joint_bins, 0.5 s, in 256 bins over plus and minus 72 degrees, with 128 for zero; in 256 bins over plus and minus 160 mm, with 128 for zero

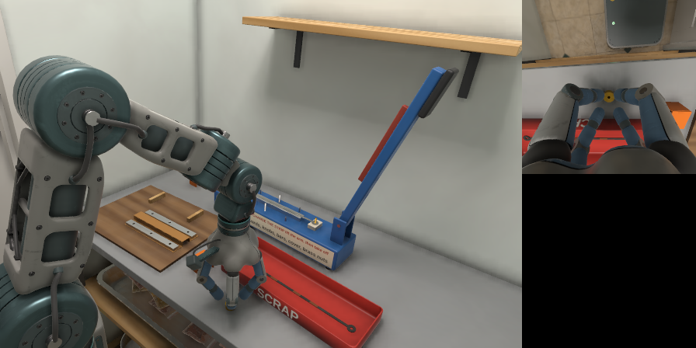R joints 96 -86 10 121 0 49 -51, 358 -219 44, 0 0 -100, 75 66 0, 29, tips 0 -24 157, 25 0 157, 0 24 157, -24 0 157. Torso joints 585. Base. Camera -69 -572 587, 74 51 -44, 60 -80 6

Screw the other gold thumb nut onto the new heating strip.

128 128 129 129 128 125 128 47 128 128 128 128 128 128 128 128 128 128 128 128 128 128 128 128
